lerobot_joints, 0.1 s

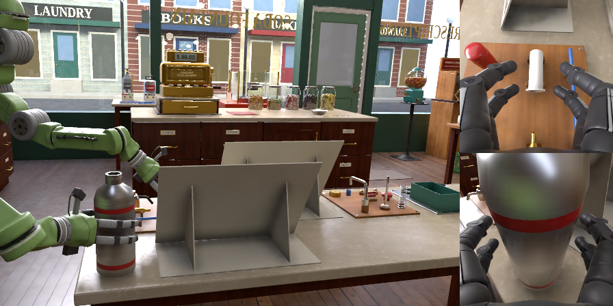R joints 38 -18 57 40 114 -117 27, 498 -220 110, 48 84 -25, 87 -50 0, 114, tips 18 -65 147, 18 65 147, -18 65 147, -18 -65 147. L joints -15 -29 72 48 -8 -60 141, 608 143 80, 69 15 -71, 21 -98 0, 54, tips 19 37 147, 18 -33 147, -18 -32 147, -18 33 147. Torso joints 715. Base. Camera 737 -1151 493, 4 98 -21, 100 -3 3
{"right_j1.pos": 38.3, "right_j2.pos": -17.8, "right_j3.pos": 57.1, "right_j4.pos": 39.8, "right_j5.pos": 113.6, "right_j6.pos": -117.0, "right_j7.pos": 26.5, "right_grip.pos": 91, "right_thumb_x.pos": 18.4, "right_thumb_y.pos": -65.2, "right_thumb_z.pos": 146.9, "right_index_x.pos": 18.4, "right_index_y.pos": 65.0, "right_index_z.pos": 146.9, "right_middle_x.pos": -18.4, "right_middle_y.pos": 64.9, "right_middle_z.pos": 146.9, "right_ring_x.pos": -18.4, "right_ring_y.pos": -65.0, "right_ring_z.pos": 146.9, "left_j1.pos": -14.6, "left_j2.pos": -29.4, "left_j3.pos": 72.3, "left_j4.pos": 48.2, "left_j5.pos": -7.6, "left_j6.pos": -60.5, "left_j7.pos": 141.3, "left_grip.pos": 43, "left_thumb_x.pos": 18.7, "left_thumb_y.pos": 37.2, "left_thumb_z.pos": 146.6, "left_index_x.pos": 18.4, "left_index_y.pos": -33.2, "left_index_z.pos": 146.9, "left_middle_x.pos": -18.4, "left_middle_y.pos": -32.3, "left_middle_z.pos": 146.5, "left_ring_x.pos": -18.4, "left_ring_y.pos": 32.6, "left_ring_z.pos": 146.5, "t1.pos": 715.1, "forward.pos": 0.0, "left.pos": 0.0, "turn_left.pos": 0.0}

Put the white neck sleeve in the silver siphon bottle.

{"right_j1.pos": 38.3, "right_j2.pos": -17.9, "right_j3.pos": 57.2, "right_j4.pos": 39.9, "right_j5.pos": 113.6, "right_j6.pos": -116.8, "right_j7.pos": 26.5, "right_grip.pos": 91, "right_thumb_x.pos": 18.4, "right_thumb_y.pos": -65.2, "right_thumb_z.pos": 147.0, "right_index_x.pos": 18.4, "right_index_y.pos": 65.2, "right_index_z.pos": 146.9, "right_middle_x.pos": -18.4, "right_middle_y.pos": 65.2, "right_middle_z.pos": 146.9, "right_ring_x.pos": -18.4, "right_ring_y.pos": -65.2, "right_ring_z.pos": 146.9, "left_j1.pos": -14.6, "left_j2.pos": -29.4, "left_j3.pos": 72.3, "left_j4.pos": 48.2, "left_j5.pos": -7.5, "left_j6.pos": -60.5, "left_j7.pos": 141.3, "left_grip.pos": 37, "left_thumb_x.pos": 18.7, "left_thumb_y.pos": 35.2, "left_thumb_z.pos": 146.6, "left_index_x.pos": 18.4, "left_index_y.pos": -31.2, "left_index_z.pos": 146.9, "left_middle_x.pos": -18.4, "left_middle_y.pos": -31.3, "left_middle_z.pos": 146.5, "left_ring_x.pos": -18.4, "left_ring_y.pos": 31.6, "left_ring_z.pos": 146.5, "t1.pos": 715.1, "forward.pos": 0.0, "left.pos": -0.1, "turn_left.pos": 0.0}
